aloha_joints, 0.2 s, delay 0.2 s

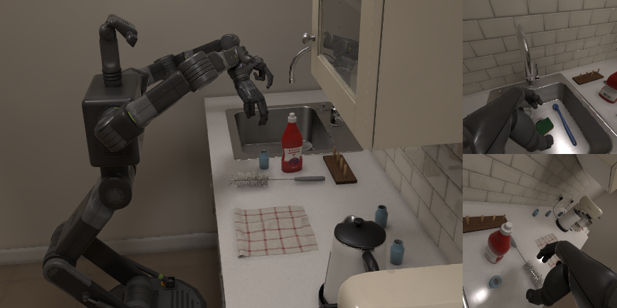R joints 127 7 -111 86 98 -103 129, 479 -53 1130, -1 0 -100, 49 -87 0, 64, tips 15 7 124, 24 86 126, 6 86 125, -10 40 66, -22 39 60. L joints 76 67 -53 88 96 -67 28, 540 341 1109, 0 -52 -86, -100 0 0, 63, tips 15 -8 124, 24 -86 126, 6 -86 125, -10 -40 66, -21 -39 60. Torso joints 309. Base. Camera 288 -1810 1875, 5 89 -45, 100 -8 -4
[1.319, 1.165, -0.925, 1.530, 1.672, -1.168, 0.484, 0.66, 0.015, -0.008, 0.124, 0.024, -0.086, 0.126, 0.006, -0.086, 0.125, -0.010, -0.040, 0.066, -0.021, -0.039, 0.060, 2.214, 0.120, -1.944, 1.499, 1.718, -1.793, 2.243, 0.66, 0.015, 0.007, 0.124, 0.024, 0.086, 0.126, 0.006, 0.086, 0.125, -0.010, 0.040, 0.066, -0.022, 0.039, 0.060, 0.309, 0.000, 0.000, 0.000]

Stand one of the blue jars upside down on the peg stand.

[1.321, 1.166, -0.925, 1.533, 1.670, -1.168, 0.487, 0.66, 0.015, -0.008, 0.124, 0.024, -0.086, 0.126, 0.006, -0.086, 0.125, -0.010, -0.040, 0.066, -0.021, -0.039, 0.060, 2.063, -0.033, -1.974, 1.249, 1.753, -1.874, 2.451, 0.66, 0.015, 0.007, 0.124, 0.024, 0.086, 0.126, 0.006, 0.086, 0.125, -0.010, 0.041, 0.066, -0.021, 0.040, 0.060, 0.309, 0.000, 0.000, 0.000]
